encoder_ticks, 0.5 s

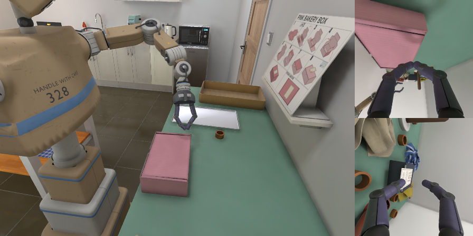R joints 53 79 -98 67 29 25 89, 505 -584 134, 91 26 -31, 29 13 95, 36, tips 0 -27 146, 0 26 147. L joints 104 28 -120 88 -27 19 -5, 492 90 147, 16 -59 -79, 97 26 0, 0, tips 0 6 146, 0 -7 147. Torso joints 561. Base. Camera 523 -550 573, -9 85 -52, 99 12 2
2654,2947,935,2809,2373,2333,3064,36,0,-27,146,0,26,147,3227,2368,677,3049,1737,2265,1994,0,0,6,146,0,-7,147,561,0,0,2048

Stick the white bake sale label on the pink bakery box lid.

2608,2870,963,2687,2391,2326,3135,36,0,-26,146,0,26,147,3227,2369,677,3050,1737,2264,1994,0,0,4,144,0,-3,145,561,0,0,2048
